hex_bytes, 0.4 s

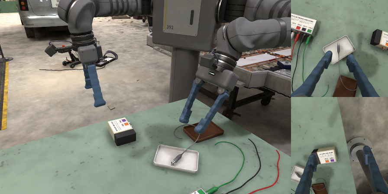R -163 302 606, 7 100 4, -43 0 90, 124. L 132 323 474, -41 86 -29, -58 0 81, 40. Camera 438, 0 46 89, 100 -1 0

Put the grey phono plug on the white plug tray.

8008008008008008000007F88047F0800800800AD0
